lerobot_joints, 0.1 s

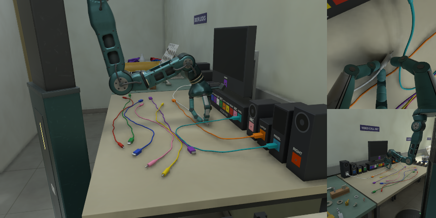R joints 29 3 109 5 -78 141, 386 -216 868, -15 -30 -94, -98 -5 17, 18, tips 0 -12 153, 25 15 152, -9 5 152. Torso joints 735. Base. Camera -306 -850 1210, 58 75 -30, 79 -62 -3
{"j1.pos": 29.0, "j2.pos": 3.0, "j3.pos": 108.9, "j4.pos": 4.5, "j5.pos": -78.2, "j6.pos": 141.2, "grip.pos": 12, "thumb_x.pos": 0.0, "thumb_y.pos": -12.3, "thumb_z.pos": 152.6, "index_x.pos": 25.4, "index_y.pos": 14.7, "index_z.pos": 152.1, "middle_x.pos": -9.0, "middle_y.pos": 5.2, "middle_z.pos": 152.4, "t1.pos": 735.1, "forward.pos": 0.0, "left.pos": 0.0, "turn_left.pos": 0.0}

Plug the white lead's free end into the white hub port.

{"j1.pos": 21.7, "j2.pos": 2.7, "j3.pos": 106.9, "j4.pos": -8.0, "j5.pos": -76.2, "j6.pos": 144.7, "grip.pos": 12, "thumb_x.pos": 0.0, "thumb_y.pos": -12.4, "thumb_z.pos": 152.6, "index_x.pos": 25.8, "index_y.pos": 14.3, "index_z.pos": 152.1, "middle_x.pos": -9.3, "middle_y.pos": 5.5, "middle_z.pos": 152.1, "t1.pos": 735.1, "forward.pos": 0.0, "left.pos": 0.0, "turn_left.pos": 0.0}
